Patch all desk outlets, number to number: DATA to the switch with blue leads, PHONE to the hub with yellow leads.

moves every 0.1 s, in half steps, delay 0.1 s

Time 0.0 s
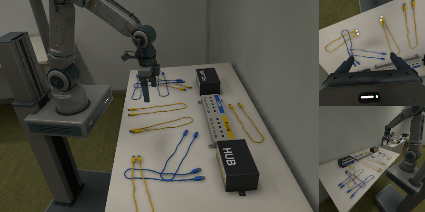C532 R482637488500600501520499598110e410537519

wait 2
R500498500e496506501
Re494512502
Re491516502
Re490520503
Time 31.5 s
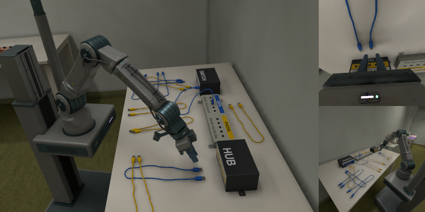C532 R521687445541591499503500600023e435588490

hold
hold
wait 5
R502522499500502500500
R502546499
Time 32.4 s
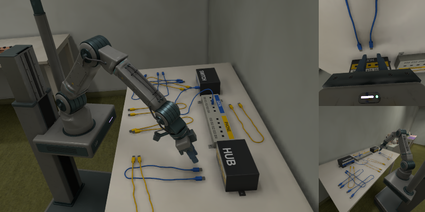C532 R521687445541591499503500600030e435588490

R502558499500502500500
R502552499
R502542499
R499530498
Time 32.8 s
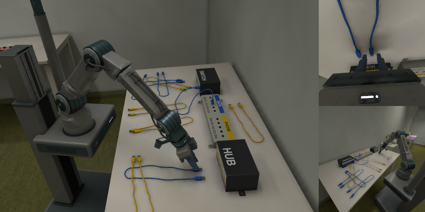C532 R522698445541591498504500600030e439593486

R499518498
R500510500
hold
R500502500500500500470
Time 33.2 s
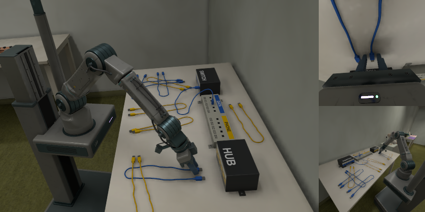C532 R522703445541591498504500600030e440595485

hold
R500500500
hold
R498494501
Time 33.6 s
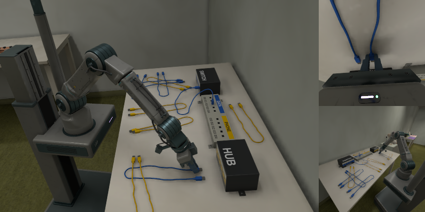C532 R522703445541591498504500600013e440595485

R499468506
R497434513
R492410535
R486406556
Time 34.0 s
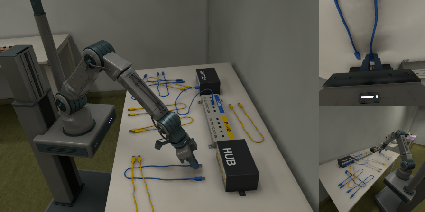C532 R522696446541591498504500600013e438591488

R482430585
R478462609
R475484620
R473490621
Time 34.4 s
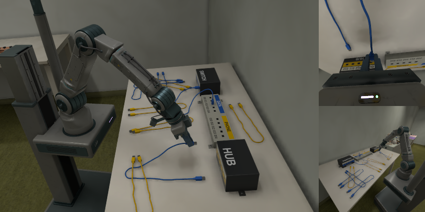C532 R518681463541591498504500600013e429579501

R473492621
R474494623502498499500
R474494623
R474494623
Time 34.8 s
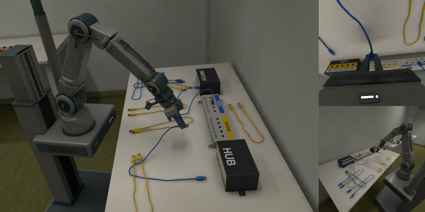C532 R512679490541591498504500600013e421572515

R474494623
R474494623
R473494621
R473496621501498502500
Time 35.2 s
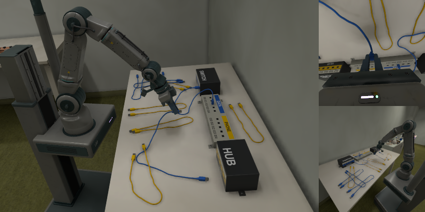C532 R506678517541591499503500600013e414569526

R473496621
R474498623
R474496623
R482496622
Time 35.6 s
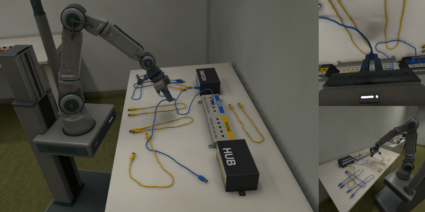C532 R500677543541591499502500600013e409567534

R512496615e517510551
R547498607
R570498600500498500500
R579498595
